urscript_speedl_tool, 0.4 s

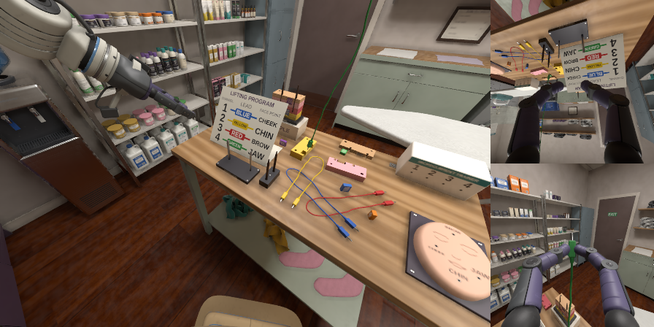R 244 -196 467, -10 -13 99, 100 0 10, 5, tips 0 -11 145, 0 10 146. L -142 181 376, 55 72 43, -62 0 79, 27, tips 0 22 146, 0 -21 146. Base. Camera 459, 0 69 73, 100 0 0

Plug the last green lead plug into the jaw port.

speedl(in_tool([0.011, -0.139, -0.073, 0.24, 0.01, 0.03]), a=5) # right
rq_move(255) # right
set_thumb([0.000, -0.019, 0.014]) # right
set_index([0.000, 0.025, 0.025]) # right
speedl(in_tool([0.069, -0.078, 0.090, 0.04, 0.20, 0.09]), a=5) # left
rq_move(201) # left
set_thumb([0.000, 0.000, 0.000]) # left
set_index([0.000, 0.000, 0.000]) # left
set_base([0.000, 0.000, 0.000])
